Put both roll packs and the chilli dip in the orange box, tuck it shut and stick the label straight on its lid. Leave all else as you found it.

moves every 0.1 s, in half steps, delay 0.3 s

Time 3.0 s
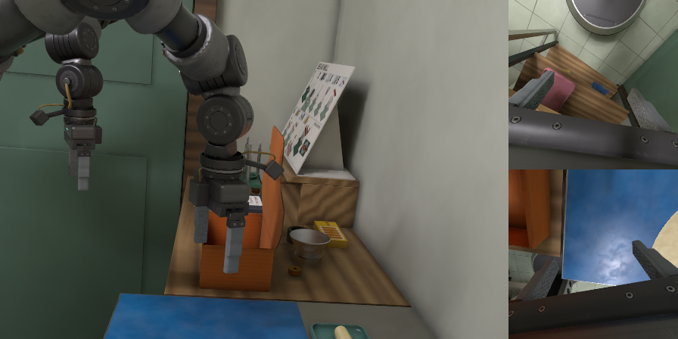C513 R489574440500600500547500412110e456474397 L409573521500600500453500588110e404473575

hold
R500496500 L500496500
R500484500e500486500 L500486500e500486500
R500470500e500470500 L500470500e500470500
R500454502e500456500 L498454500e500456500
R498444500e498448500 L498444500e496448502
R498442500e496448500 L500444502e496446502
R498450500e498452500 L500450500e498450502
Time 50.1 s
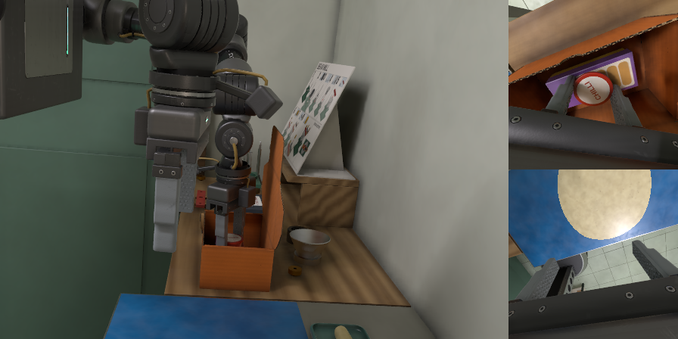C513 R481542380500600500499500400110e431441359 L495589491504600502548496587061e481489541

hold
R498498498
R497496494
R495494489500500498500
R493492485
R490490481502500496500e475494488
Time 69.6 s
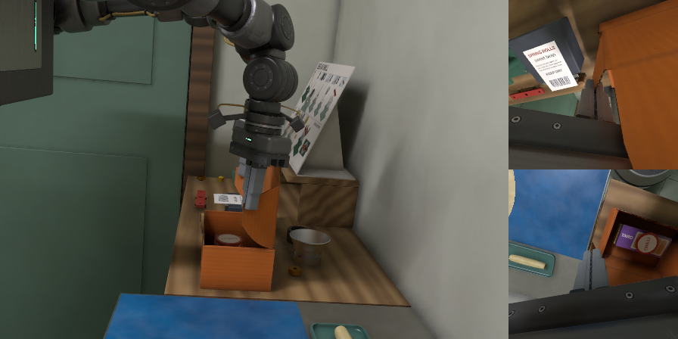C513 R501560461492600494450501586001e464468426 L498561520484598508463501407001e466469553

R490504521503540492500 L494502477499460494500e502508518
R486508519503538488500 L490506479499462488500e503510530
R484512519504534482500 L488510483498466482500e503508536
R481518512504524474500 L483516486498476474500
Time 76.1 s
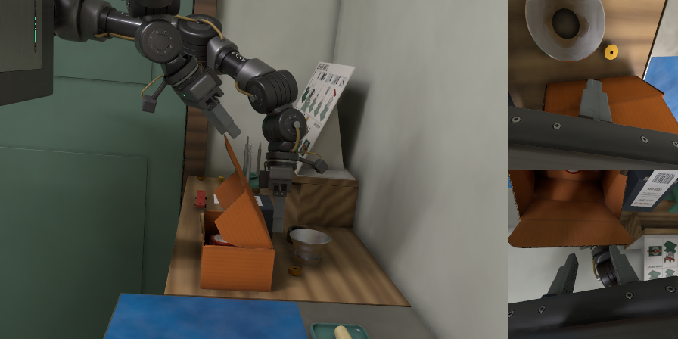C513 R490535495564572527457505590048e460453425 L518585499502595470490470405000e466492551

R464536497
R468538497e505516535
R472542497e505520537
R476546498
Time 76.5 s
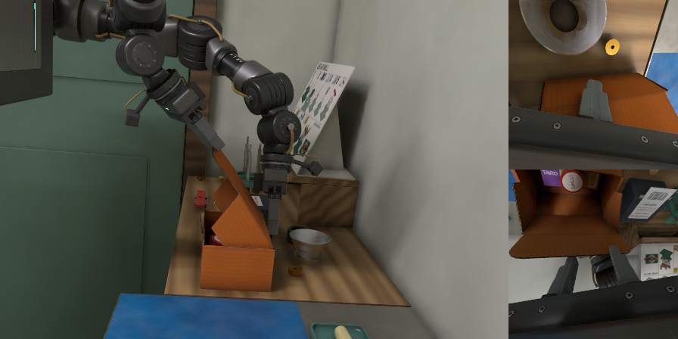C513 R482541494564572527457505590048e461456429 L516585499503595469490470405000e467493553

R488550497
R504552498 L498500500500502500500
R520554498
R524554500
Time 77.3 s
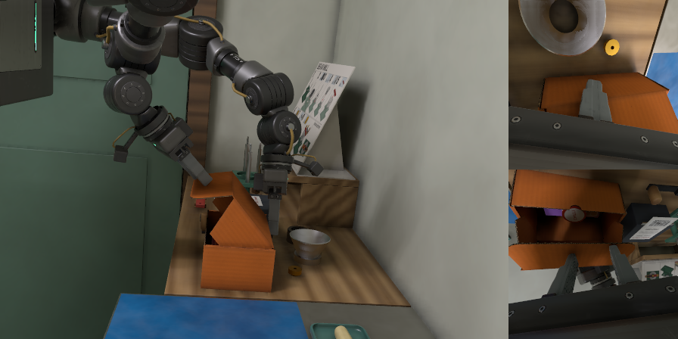C513 R479559494563573527456505590048e464470435 L516586499503595469489470405000e467493554

R506548501499500510500e501534484
R496548500
R488546499
R484542499502500502500
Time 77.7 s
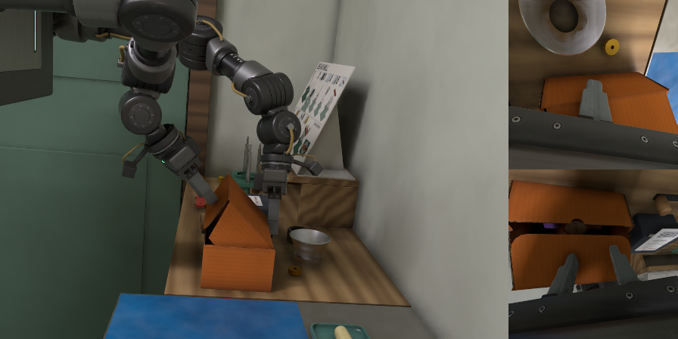C513 R482568494559577526456503590048e465479429 L516585499503595469489470405000e467493554

R490526499
hold
hold
hold
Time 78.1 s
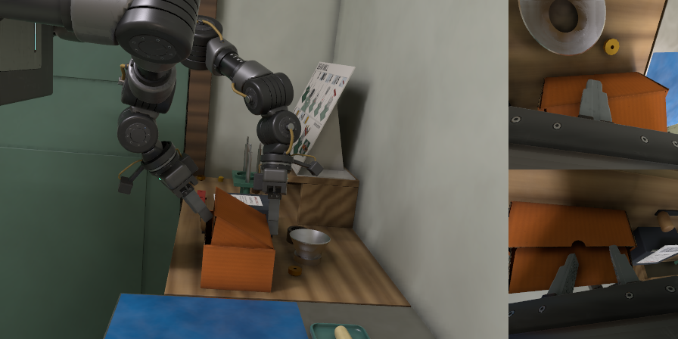C513 R480577494557578526456502590048e465486429 L516585499503595469489470405000e467493554

L505478507
L509452515
R500500500 L508428523
L498424524
L480426516e500434542
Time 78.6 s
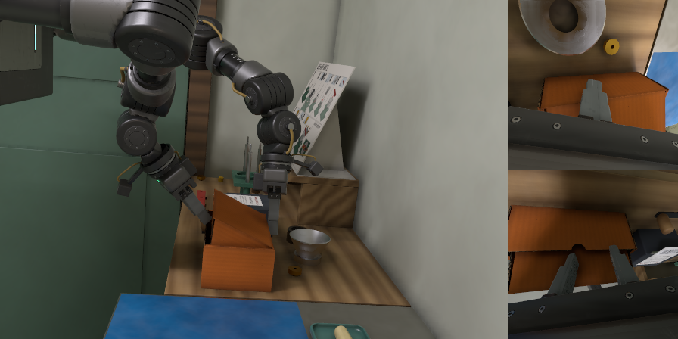C513 R480577494557578526456502590048e465487428 L516585499503595469489470405000e467492554

L464434503e498440542
L445448489
L434466480
L432492480
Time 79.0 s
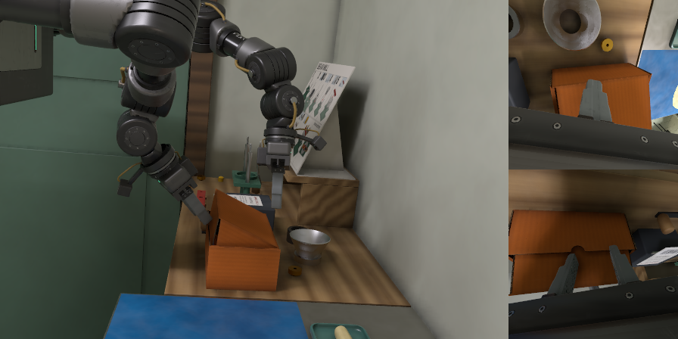C513 R480577494557578526456502590048e465487428 L516571503503595469489469405000e467481561

R496498500 L435516484
R484492497 L447532491
R470486493500500500485 L458538494
R463478489 L468542497
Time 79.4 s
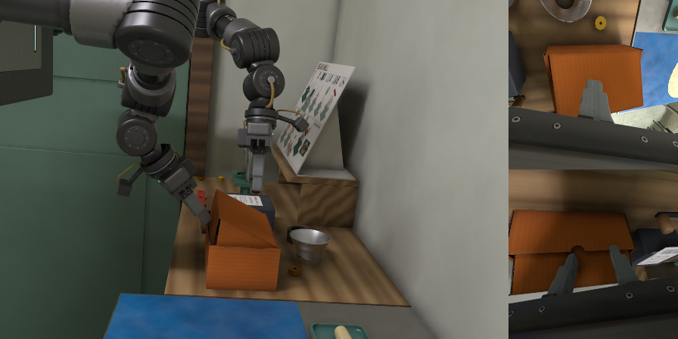C513 R480577494557578526456502590048e465487428 L505563500503595469489470405000e467475568

R463472487500500500463 L472546497
R467466483 L482544498
R472466481498500500476 L486544499
R476466482 L492536499
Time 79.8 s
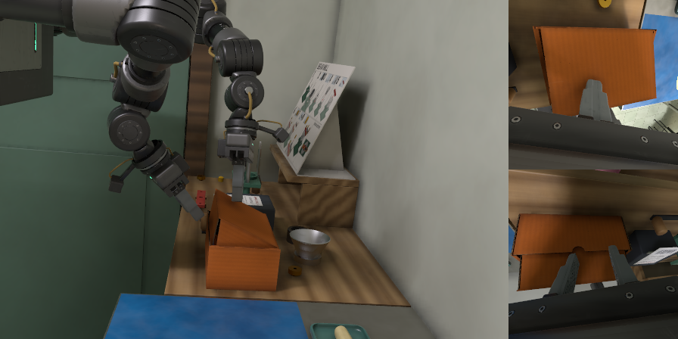C513 R475575493557578527456501590038e465485430 L496571499503595469489470405000e467479570

R479472484 L496528500
R487482489 L498516500
hold
hold
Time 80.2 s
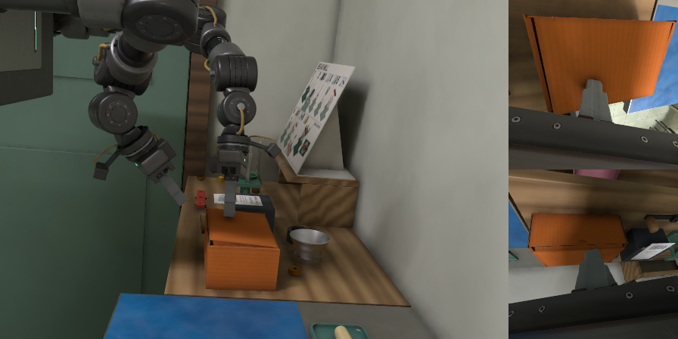C513 R469568489557578526456502590000e465478434 L493579499503595469489469405000e467485570

hold
R500486502 L500488500
R502472504504502500500e496466500 L500476500
R505474512510504501500e497478486 L502464498
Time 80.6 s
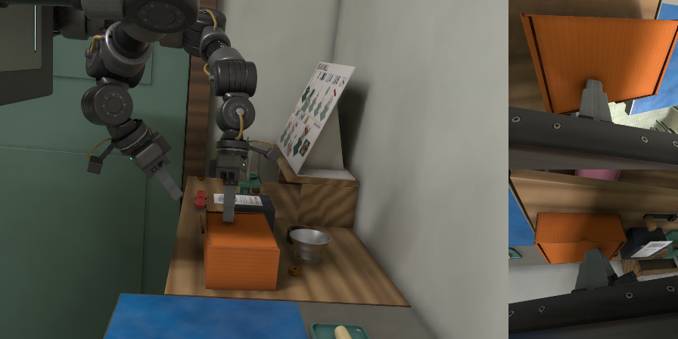C513 R468566488557578526456502590000e465476435 L493580499503595469489469405000e467486570

R508488521518508504500 L504462496502500500500
R511502529528512505500 L517458489502498498500
R517508536535516507510 L532458483504498496500
R519510538537516507507 L544454478505498494500
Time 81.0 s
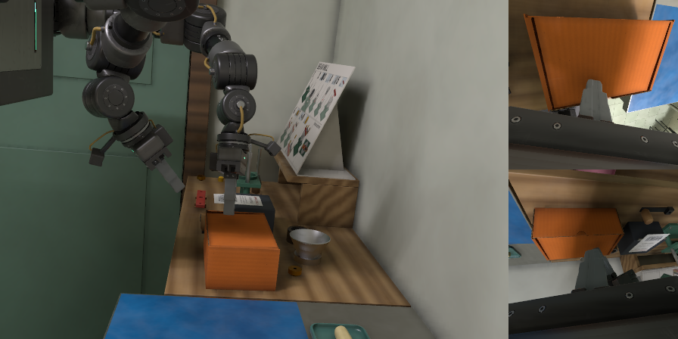C513 R468562490557577529459496591000e465473433 L493575499503595469489470405000e467482570

R518510540537516507509 L549450474507498495500
R514510539537516507500 L547446472507498495500
R514510541539516510507 L543448474507498495500
R512510541539516510500e477588440 L536458479505498494500
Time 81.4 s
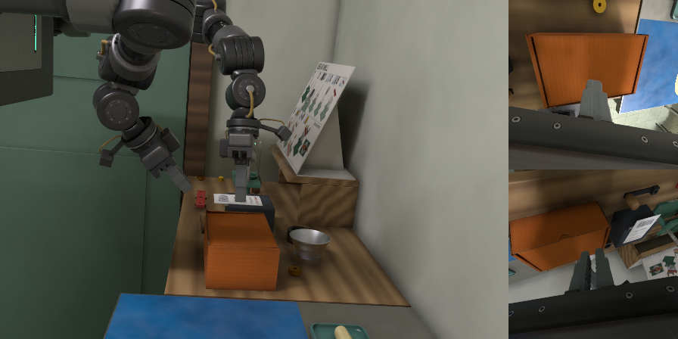C513 R471564497557572539468476592010e465481424 L499567495505596472490472405000e467478566

R510510541539516510504e474586451 L530468485
R508510543537518509500e475586466 L519484490
R506510543537518509505e472584477 L511496495500500498500
R502510542537518509500e473578489 L502504500
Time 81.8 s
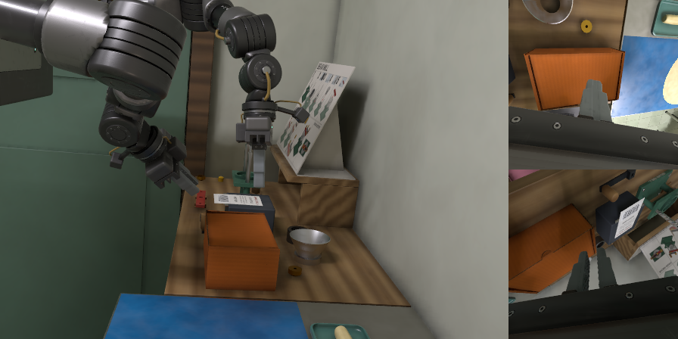C513 R474566505558565550480452585018e462498413 L507558490509596475490476403000e466472556

R500510542537518507505e474576502
R496510542537520507500e474576516
R494512542537520509505
R494512542537520509500 L500498500
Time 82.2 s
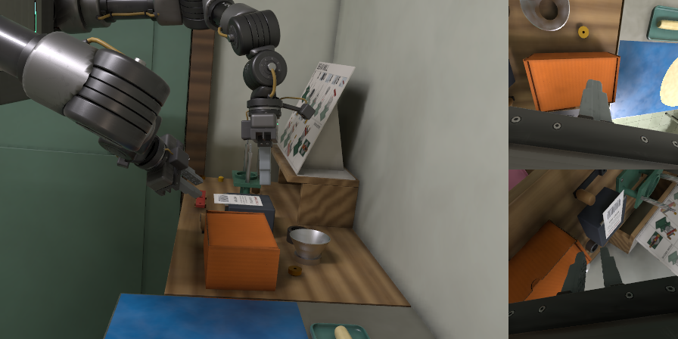C513 R475568513560556557495431573027e458513408 L509557490510596475490476403000e466471553

R492514541535522507500
R490514541535522507500
R488514541535524507500
R488514541536524505500
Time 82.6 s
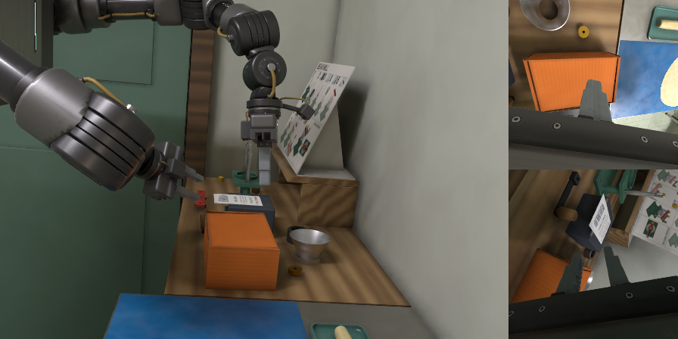C513 R475570521565545561508416554032e453527413 L509557490510596475490476403000e466471554

R486516541536524503500
R486518541534522503500
R486518539534522503500
R489518535530518501500e450546562
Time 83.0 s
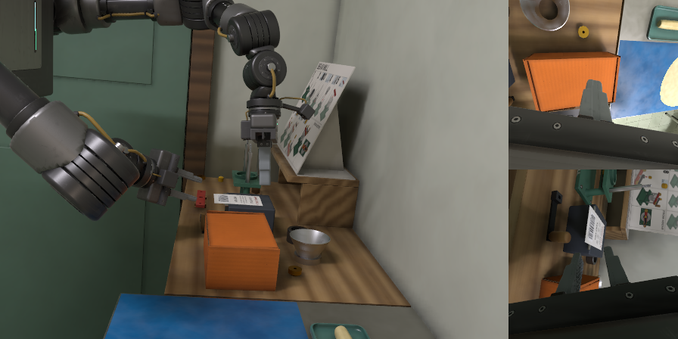C513 R473573529573534560519407530032e446541424 L509557489510596475490476403000e466471554

R495518528524514500500
R506520521
R514524517506504501500
R513518511
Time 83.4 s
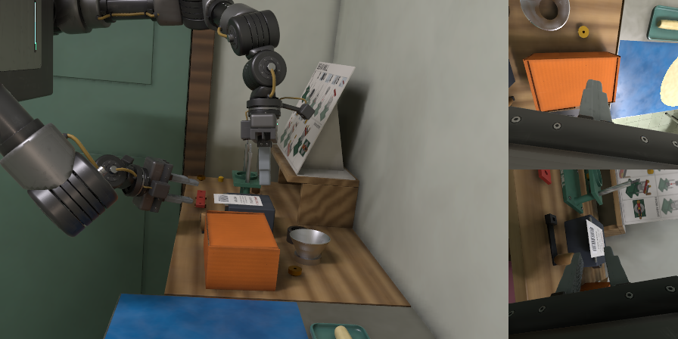C513 R471577536580523556523403507032e435553437 L509557490510596475490476403000e466471554

hold
hold
hold
hold
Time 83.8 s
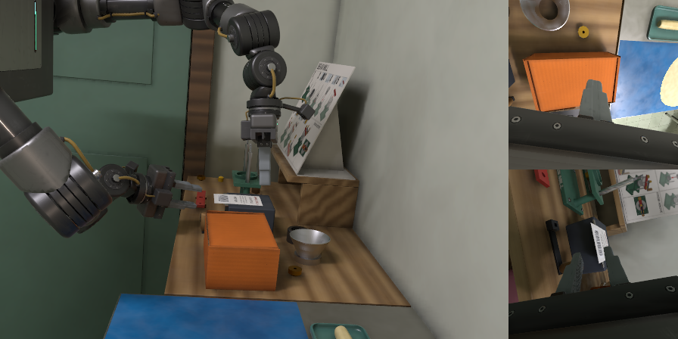C513 R473581539581521554523403502032e432555441 L509557489510596475490476403000e466471554

R518504506
R533510515498500498500
R542510522
R538508524
R534502519
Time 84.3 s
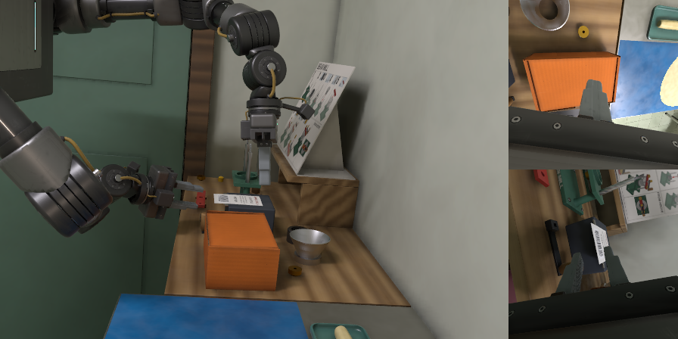C513 R476581540581520554523403502032e432555442 L509557489510596475490476403000e466471554

R527500516
R523500514e511488511
R517500512
R511500507 L500500500
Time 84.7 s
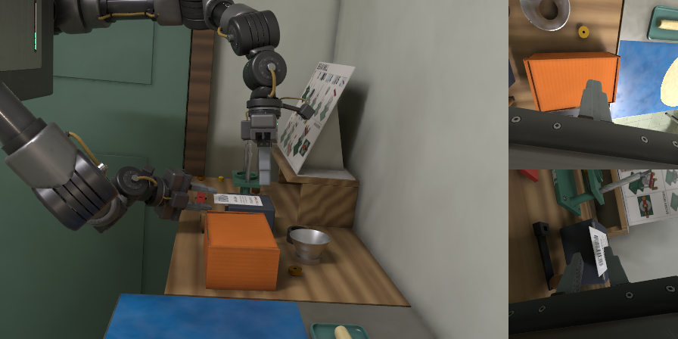C513 R482582544582520554522403503032e433553444 L509557490510596475490476403000e466471554

hold
hold
hold
R500500500500500500468
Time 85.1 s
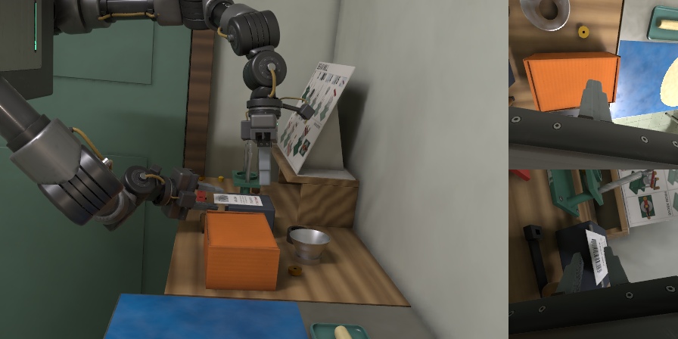C513 R485582546581520554523403503032e435552446 L509557490510596475490476403000e466471554

hold
hold
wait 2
R498500500
hold
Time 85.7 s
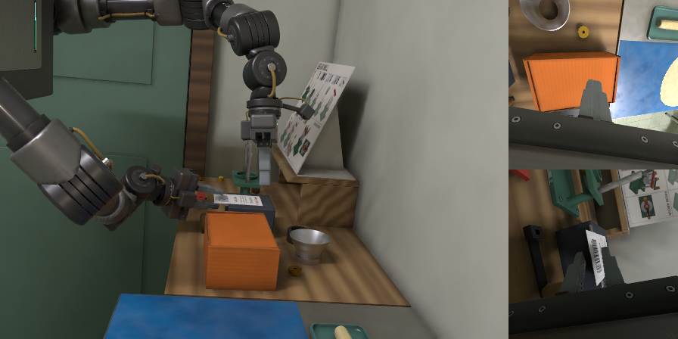C513 R485582546581521554523403503018e435552446 L509557490510596475490476403000e466471554

hold
hold
hold
R494490499
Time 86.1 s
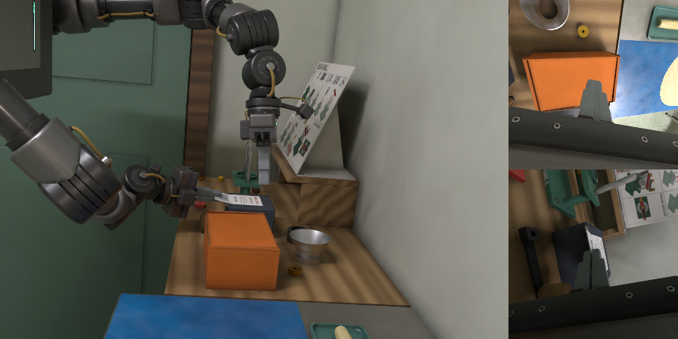C513 R485581546582518555521402502000e435552447 L509557489510596475490476403000e466471554

R490466499
R484440497
R485430489
R493440467e529476467
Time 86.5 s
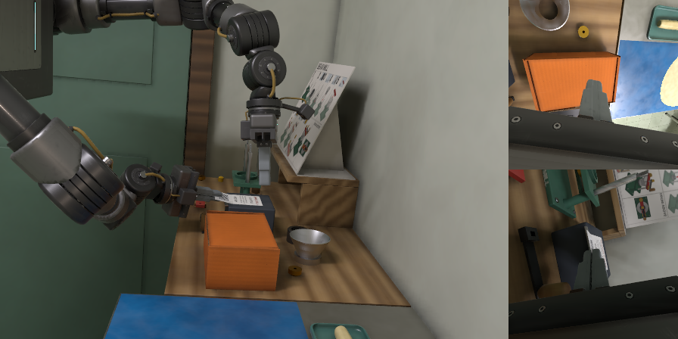C513 R485580546582519554521402503000e435551447 L509557490510596475490476403000e466471554

R503458444e529476446
R513474423e525480426
R516484409e518482411
R517490403e515482405
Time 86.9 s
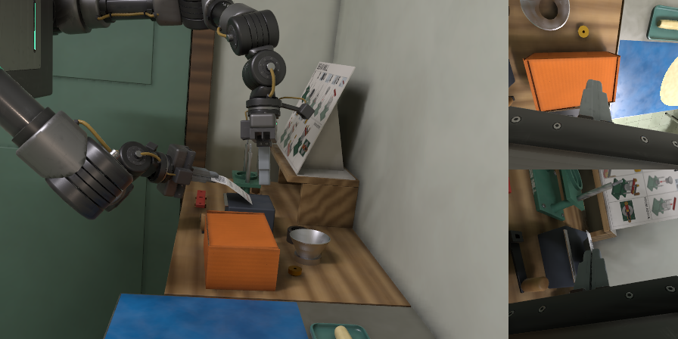C513 R483568542581521554523403503000e439548443 L509557490510596475490476403000e466471554

R517492405e511478405
R519496405
R521500405
R520502407
